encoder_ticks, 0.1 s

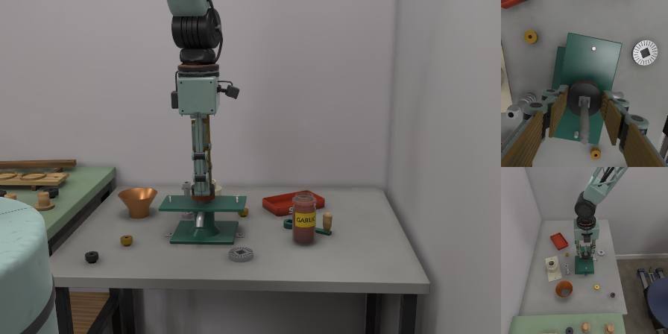R joints 59 52 100 0 28 -106, 444 -684 135, 0 0 -100, -74 67 0, 52. Torso joints 150. Base. Camera -550 45 512, 72 -64 -27, -66 -75 -1
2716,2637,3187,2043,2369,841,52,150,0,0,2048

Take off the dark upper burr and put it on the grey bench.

2716,2633,3188,2043,2370,841,43,150,0,0,2048
